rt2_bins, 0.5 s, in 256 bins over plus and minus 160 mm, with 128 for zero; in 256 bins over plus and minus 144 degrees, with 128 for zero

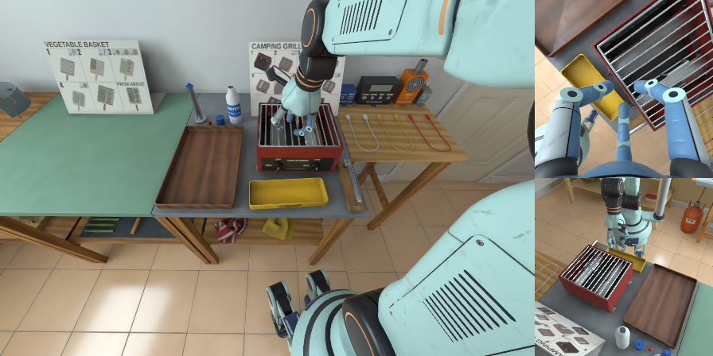R 438 -32 231, 28 5 -96, 10 -99 -3, 35, tips 0 -26 147, 22 13 147, -22 13 147. Base. Head -21 54. Camera 46 184 581, 56 -21 -80, -35 -94 0

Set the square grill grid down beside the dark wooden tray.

0 128 128 128 128 128 128 191 128 128 128 128 128 128 128 128 128 143 146 124 128 128
